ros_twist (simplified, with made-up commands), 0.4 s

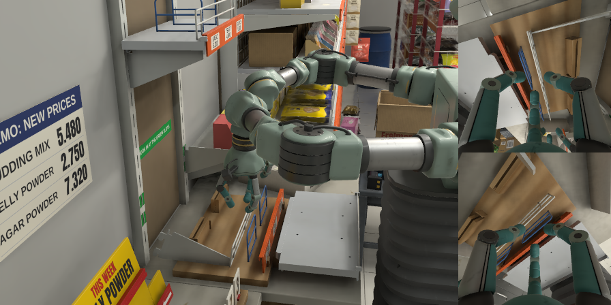R 551 -99 957, 6 -5 -100, -96 -27 -4, 37, tips 0 -26 147, 23 13 146, -23 13 147. L 552 108 957, 6 -5 -100, 96 27 5, 36, tips 0 27 147, 22 -13 147, -22 -13 147. Base. Camera 325 1193 1517, 22 -91 -36, -97 -22 -3

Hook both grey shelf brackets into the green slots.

right_twist: {linear: {x: -0.039, y: 0.025, z: -0.058}, angular: {x: 0.10, y: 0.11, z: -0.50}}
right_gripper: {position: 0.037}
right_thumb: {thumb_x: 0.000, thumb_y: 0.000, thumb_z: 0.000}
right_index: {index_x: 0.000, index_y: 0.000, index_z: 0.000}
right_middle: {middle_x: 0.000, middle_y: 0.000, middle_z: 0.000}
left_twist: {linear: {x: -0.039, y: -0.025, z: -0.061}, angular: {x: 0.10, y: 0.10, z: -0.51}}
left_gripper: {position: 0.036}
left_thumb: {thumb_x: 0.000, thumb_y: 0.000, thumb_z: 0.000}
left_index: {index_x: 0.000, index_y: 0.000, index_z: 0.000}
left_middle: {middle_x: 0.000, middle_y: 0.000, middle_z: 0.000}
cmd_vel: {linear: {x: 0.000, y: 0.000}, angular: {z: 0.000}}
